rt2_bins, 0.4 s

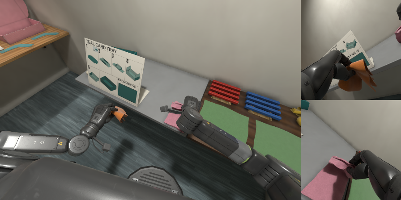R 458 -73 894, 31 -5 -95, 94 -14 31, 0, tips 19 45 122, 22 62 127, 3 56 125, -12 51 122, -27 53 109. L 346 278 903, 70 -8 -71, -70 7 -71, 4, tips 14 -35 125, 21 -54 127, 3 -54 127, -13 -48 122, -28 -49 110. Base. Head 14 52. Camera 68 20 1431, 59 15 -79, 24 -97 0

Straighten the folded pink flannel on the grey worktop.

0 116 132 123 125 106 125 255 128 128 128 128 128 128 128 128 128 128 128 128 128 128 128 128 128 128 128 128 128 255 128 128 128 128 128 128 128 128 128 128 128 128 128 128 128 128 128 128 128 128
